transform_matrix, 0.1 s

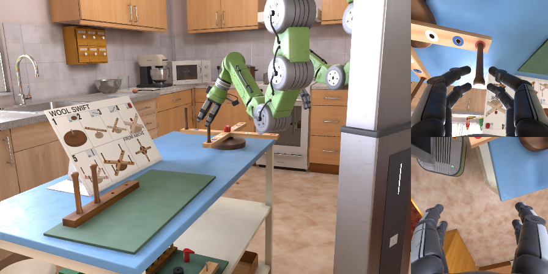R 454 -264 978, 1 3 -100, 97 23 2, 126, tips 18 -74 147, 18 74 147, -18 74 147, -18 -74 147. L 503 210 961, 37 30 -88, -65 76 -1, 31, tips 18 24 147, 18 -24 146, -18 -23 147, -18 23 147. Base. Camera -626 1009 1209, 80 -56 -22, -58 -81 -3
right matrix: -0.234 0.972 0.013 0.454 0.972 0.234 0.029 -0.264 0.025 0.019 -0.999 0.978; gripper: 0.126; thumb: 0.018 -0.074 0.147; index: 0.018 0.074 0.147; middle: -0.018 0.074 0.147; ring: -0.018 -0.074 0.147
left matrix: -0.665 -0.648 0.371 0.503 -0.574 0.761 0.302 0.210 -0.479 -0.012 -0.878 0.961; gripper: 0.031; thumb: 0.018 0.024 0.147; index: 0.018 -0.024 0.146; middle: -0.018 -0.023 0.147; ring: -0.018 0.023 0.147
base: 0.000 0.000 0.000

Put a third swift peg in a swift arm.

right matrix: -0.234 0.972 0.013 0.454 0.972 0.234 0.028 -0.264 0.024 0.019 -1.000 0.979
left matrix: -0.665 -0.648 0.371 0.500 -0.574 0.761 0.302 0.207 -0.479 -0.012 -0.878 0.966; gripper: 0.032; index: 0.018 -0.024 0.147
